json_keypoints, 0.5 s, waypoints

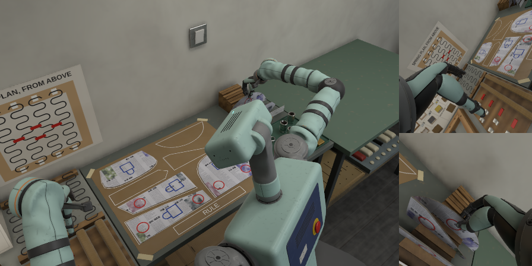R 463 -636 914, 0 0 -100, 93 -36 0, 7, tips 13 30 105, 18 51 105, 4 49 106. L 466 328 1142, 0 0 -100, -77 64 0, 81, tips 13 10 103, 18 -89 104, 3 -90 105. Base. Camera -69 554 1800, 43 -63 -65, -84 -54 -3
{"right": {"points": [462.5, -636.5, 1033.9, 450.0, -631.4, 913.9, 475.2, -641.2, 913.9], "thumb": [12.8, 30.4, 104.8], "index": [17.9, 50.6, 105.2], "middle": [3.7, 49.4, 105.6]}, "left": {"points": [465.4, 327.6, 1261.8, 427.1, 360.1, 1141.7, 504.4, 295.6, 1141.8], "thumb": [12.7, 10.3, 103.3], "index": [17.8, -89.1, 104.2], "middle": [3.4, -89.6, 105.2]}, "base": [0.0, 0.0, 0.000]}

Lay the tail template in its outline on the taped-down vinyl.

{"right": {"points": [461.9, -636.1, 1029.1, 452.7, -632.2, 909.1, 471.7, -639.6, 909.1], "thumb": [12.7, 36.6, 103.9], "index": [18.0, 42.7, 105.4], "middle": [3.7, 43.1, 105.0]}, "left": {"points": [465.1, 327.7, 1261.9, 426.8, 360.0, 1141.9, 504.1, 295.6, 1142.0]}, "base": [0.1, 0.1, 0.000]}
